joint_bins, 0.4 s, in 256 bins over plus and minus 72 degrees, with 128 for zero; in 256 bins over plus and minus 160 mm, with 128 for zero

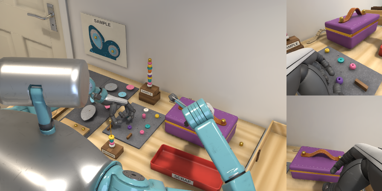R joints 65 58 -33 131 57 -87 86, 513 -216 221, 17 47 -87, 94 -34 0, 13, tips 15 27 124, 16 67 126, 6 44 74. L joints 53 30 -39 90 71 -64 19, 558 86 36, -28 -50 -82, -90 43 4, 11, tips 17 -29 106, 18 -66 107, 6 -43 75. Torso joints 226. Base. Camera -341 -551 1026, 68 41 -61, 52 -85 0

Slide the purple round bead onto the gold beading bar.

128 128 128 128 128 128 128 35 128 128 128 128 128 128 128 128 128 129 126 128 122 130 130 121 28 128 128 128 128 128 128 128 128 128 128 128 128 128
